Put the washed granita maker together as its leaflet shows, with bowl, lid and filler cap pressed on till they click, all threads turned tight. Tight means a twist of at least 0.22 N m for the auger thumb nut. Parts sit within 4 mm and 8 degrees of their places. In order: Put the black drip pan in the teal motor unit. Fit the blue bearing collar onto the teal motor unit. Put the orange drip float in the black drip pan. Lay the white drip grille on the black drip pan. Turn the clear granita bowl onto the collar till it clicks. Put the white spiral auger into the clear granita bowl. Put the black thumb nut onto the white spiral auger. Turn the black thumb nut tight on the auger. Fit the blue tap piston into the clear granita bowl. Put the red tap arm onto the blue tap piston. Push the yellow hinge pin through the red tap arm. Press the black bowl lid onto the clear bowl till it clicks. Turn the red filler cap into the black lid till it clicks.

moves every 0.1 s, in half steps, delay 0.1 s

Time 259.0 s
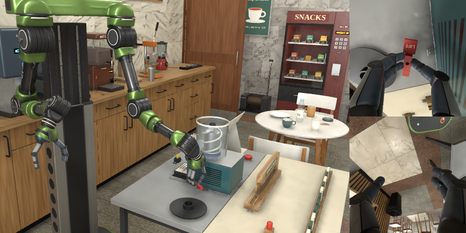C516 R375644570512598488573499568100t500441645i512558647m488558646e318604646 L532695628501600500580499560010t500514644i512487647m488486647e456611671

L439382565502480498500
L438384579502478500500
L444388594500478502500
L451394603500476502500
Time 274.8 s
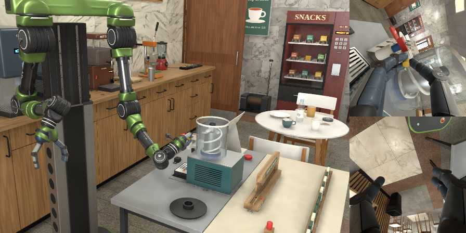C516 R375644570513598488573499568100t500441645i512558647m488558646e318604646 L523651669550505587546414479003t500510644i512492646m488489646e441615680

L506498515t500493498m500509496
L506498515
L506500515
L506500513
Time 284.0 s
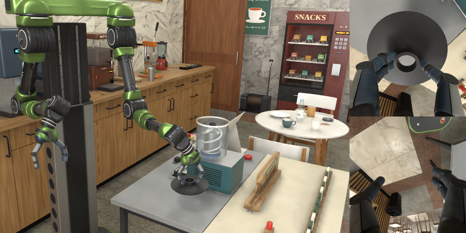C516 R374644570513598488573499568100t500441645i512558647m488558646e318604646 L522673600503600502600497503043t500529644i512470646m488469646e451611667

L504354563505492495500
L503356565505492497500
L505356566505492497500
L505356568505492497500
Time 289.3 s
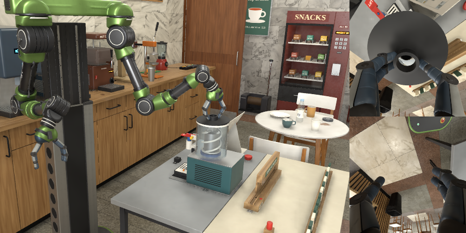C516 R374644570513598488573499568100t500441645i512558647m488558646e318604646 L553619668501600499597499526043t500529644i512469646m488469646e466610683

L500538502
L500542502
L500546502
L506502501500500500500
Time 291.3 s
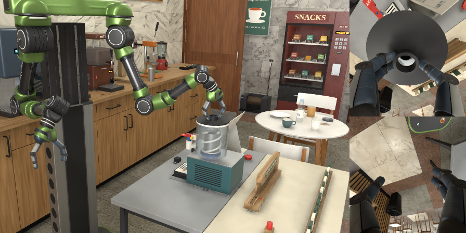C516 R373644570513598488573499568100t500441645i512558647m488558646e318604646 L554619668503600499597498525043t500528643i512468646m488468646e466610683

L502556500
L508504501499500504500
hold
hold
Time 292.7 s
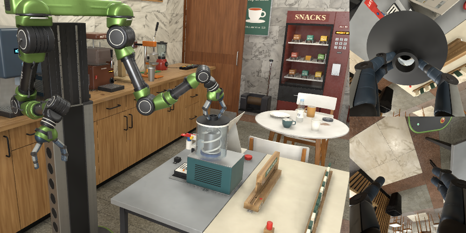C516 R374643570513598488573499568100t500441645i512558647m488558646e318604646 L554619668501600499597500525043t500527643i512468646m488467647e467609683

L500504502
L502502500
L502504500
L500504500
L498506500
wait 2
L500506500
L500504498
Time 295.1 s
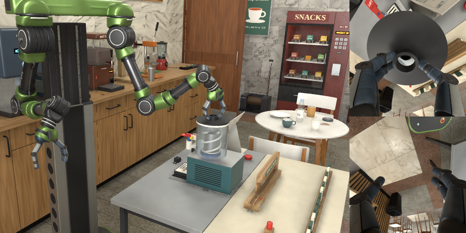C516 R374644570513598488573499568100t500441645i512558647m488558646e318604646 L554619668500600499597500525043t500528643i512468646m488468647e466610683

L502500502
L500502502
L500504502
L500504502
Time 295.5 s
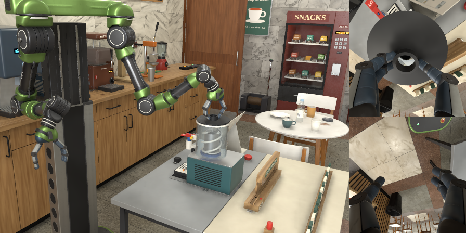C516 R374644570513598488573499568100t500441645i512558647m488558646e318604646 L554619668500600499597500525043t500528643i512468646m488468647e467609683

L500506502
L502504502
L502502500
L500502500
hold
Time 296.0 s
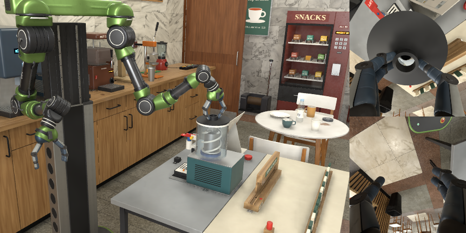C516 R374644570513598488573499568100t500441645i512558647m488558646e318604646 L554619668500600499597500525043t500528643i512468646m488468647e466609683

L500504500
L500506500
L498506500
L500506498
L501504496
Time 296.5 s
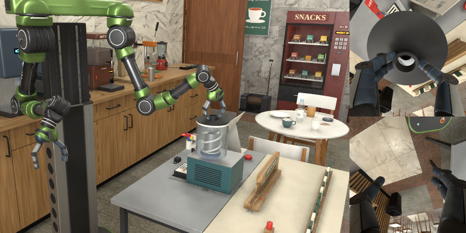C516 R374644570513598488573499568100t500441645i512558647m488558646e318604646 L554619668500600499597500525043t500528643i512468646m488468647e466609683

L501502496
L501500496
L498500498
hold
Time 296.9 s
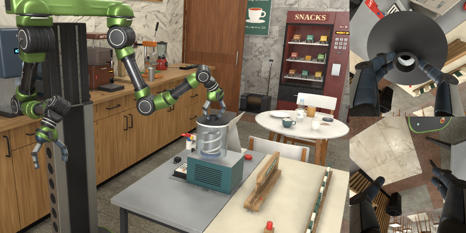C516 R374644570513598487573499568100t500441645i512558647m488558646e318604646 L554619668500600499597500526043t500528643i512468646m488468647e467609683

L496504499
hold
L498506500
L498506498
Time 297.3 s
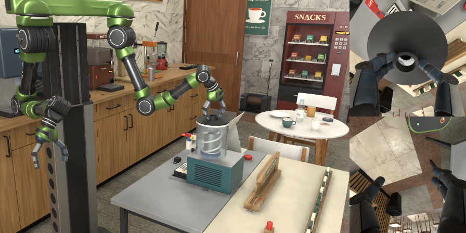C516 R375644570513598487573499568100t500441645i512558647m488558646e318604646 L554619668501600499597500526043t500528643i512468646m488468647e466610683

L494502497
L494502499
L496500499
L500496502
L500496502
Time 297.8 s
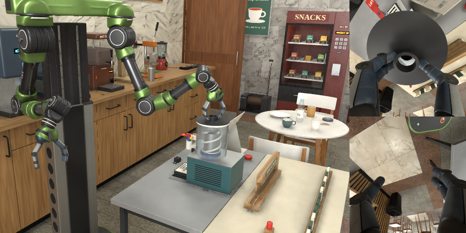C516 R375644570512598488573499568100t500441645i512558647m488558646e318604646 L553619668500600499597501525043t500529644i512469646m488469647e466610683

L498500500
L498504500
L498508502498498500500
L498512502
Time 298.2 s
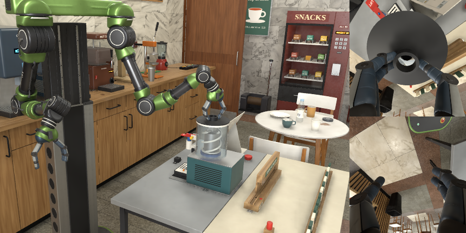C516 R375644570513598488573499568100t500441645i512558647m488558646e318604646 L553619668499600499597501525043t500529644i512469646m488469647e466610683

L498514502498498502500
L498516500499500504500
L498516500499500508500
L498518502498500510500
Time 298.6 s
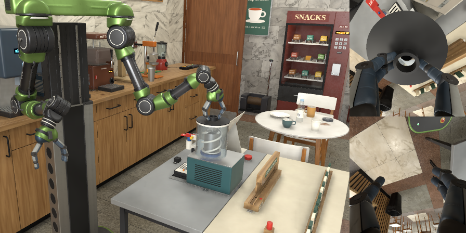C516 R374644570513598488573499568100t500441645i512558647m488558646e318604646 L553620668499600497597502526043t500529644i512469646m488469646e466609683

L498520502498500510500
L496522501499500506500
L496524499500500500500
L494524499503500494500
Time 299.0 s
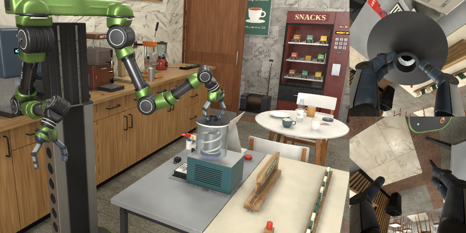C516 R374644570513598488573499568100t500441645i512558647m488558646e318604646 L553620668496600497596504526043t500528643i512469646m488468647e468609683

L494526499504502490500
L502500500500500500500
hold
hold
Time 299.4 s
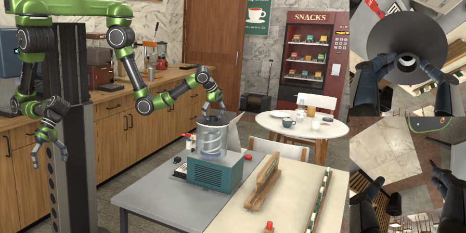C516 R374644570513598488573499568100t500441645i512558647m488558646e318604646 L553620668500600498597500526043t500530644i512470645m488470646e466610683

hold
L502502500
L498498500
hold
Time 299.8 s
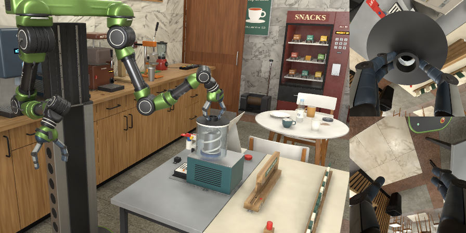C516 R374644570513598488573499568100t500441645i512558647m488558646e318604646 L553620668498600497597502526043t500529644i512469646m488469646e467610683

hold
hold
hold
hold
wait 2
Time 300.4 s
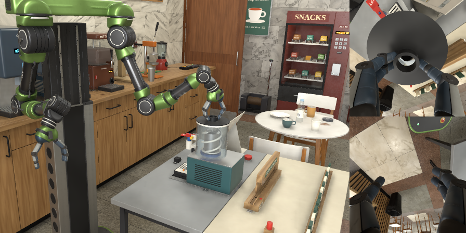C516 R375644570512598488573499568100t500441645i512558647m488558646e318604646 L553620668498600497597502526043t500529644i512469646m488469646e466610683

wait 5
Lt500483495i500516496m500516496
Lt500495499i500505499m500505499
Lt500501500i500499500m500499500
Lt500502500i500498500m500498500
Lt500503500i500497500m500497500
Lt500504500i500496500m500496500
Lt500506501i500495500m500496500
Li500497500
Lt500504501m500499500
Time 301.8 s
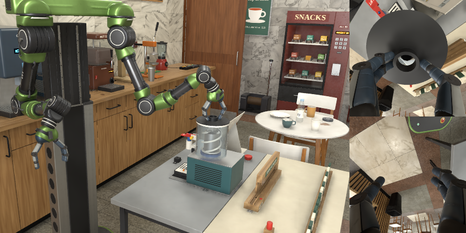C516 R375644570512598488573499568100t500441645i512558647m488558646e318604646 L553620668498600497597502526054t500535644i512464646m488464646e466610683

Lt500503501
L498496502t500503501
L500478502
L501456504
L503434505
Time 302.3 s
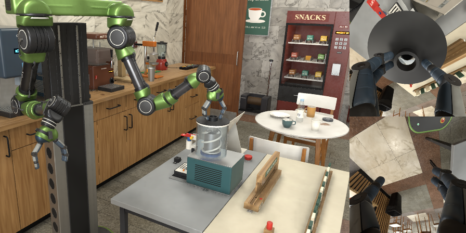C516 R375644570512598488573499568100t500441645i512558647m488558646e318604646 L553619668498600497597502526059t500539646i512463646m488463646e467609683

L500426502t500505500i500494501m500494500
L498432502t500506499i500493500m500493500
L498446502i500494500
L498466502t500503500i500497500
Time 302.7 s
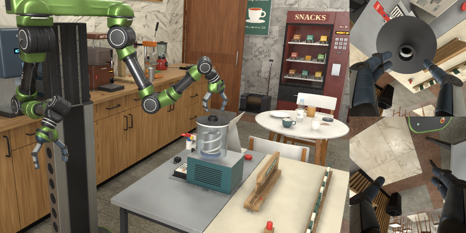C516 R375644570512598488573499568100t500441645i512558647m488558646e318604646 L554607668499600497597502526068t500543645i512458647m488458647e473607682

hold
hold
hold
hold
B500502500
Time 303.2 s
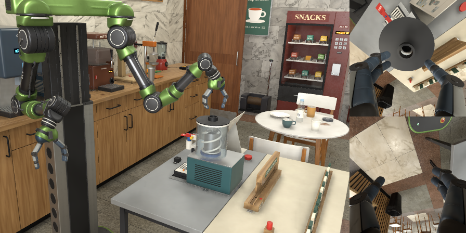C516 R375644570512598488573499568100t500441645i512558647m488558646e318604646 L554604669498600497597502526072t500546646i512456647m488456646e475605681

B500508499
B500517497
B500527495
B501535494
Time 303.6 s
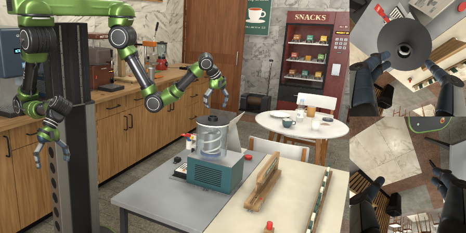C516 R377644573513598488573499568100t500441645i512558647m488558646e320604649 L556604670499600498597502526072t500546646i512456647m488456646e477605683

B501542493
B501548491
B501554490
B501559489
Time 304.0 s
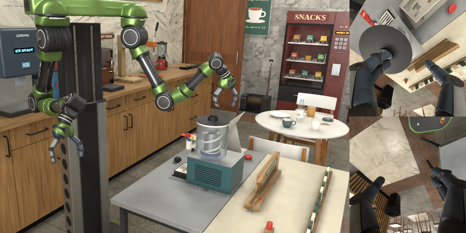C516 R389644586512598487575499566100t500441645i512558647m488558646e332604662 L571604679498600497597502523072t500546646i512456647m488456646e490605693

B501562489
B501564489
B502565489
B502565488
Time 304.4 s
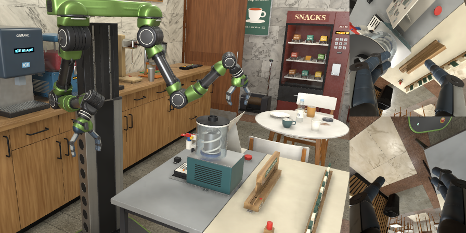C516 R405644604512598487577499564100t500441645i512558647m488558646e351604681 L590604691498600497598502520072t500546646i512456647m488456646e510605707

B501564489
B501561489
B501557490
B501552491
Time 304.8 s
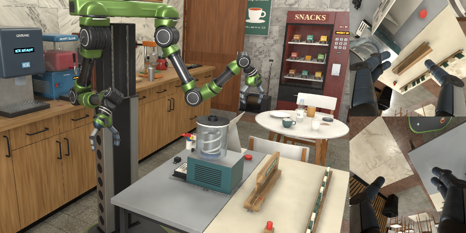C516 R421644620511598486579500561100t500441645i512558647m488558646e371604700 L609605701498600497598502517072t500546646i512456647m488456646e531605721

B501546492
B501539493
L494496497 B500532494
B500523496
